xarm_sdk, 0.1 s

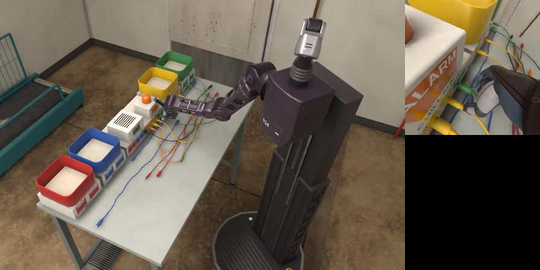R 271 -621 28, 40 -17 -90, -78 -58 -24, 10, tips 14 24 90, 15 56 91, 5 37 62, -8 33 55, -18 33 49. Base. Camera 791 651 1262, -36 -61 -70, -88 48 4
arm.set_servo_cartesian([270.8, -621.2, 27.9, -165.1, -21.3, -58.9])
arm.set_gripper_position(103)
arm.move_thumb(14.1, 23.8, 90.2)
arm.move_index(14.6, 55.7, 91.3)
arm.move_middle(5.0, 36.6, 62.1)
arm.move_ring(-8.5, 33.5, 55.0)
arm.move_little(-18.1, 32.9, 49.3)
base.move(0.0, 0.0, 0.0)

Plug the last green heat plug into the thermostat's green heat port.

arm.set_servo_cartesian([269.1, -619.0, 27.2, -165.1, -21.2, -58.9])
arm.set_gripper_position(107)
arm.move_thumb(14.1, 23.7, 90.2)
arm.move_index(15.2, 56.0, 91.2)
arm.move_middle(4.8, 36.8, 61.9)
arm.move_ring(-8.5, 33.5, 56.0)
arm.move_little(-17.9, 32.9, 50.0)
base.move(0.1, -0.2, 0.0)
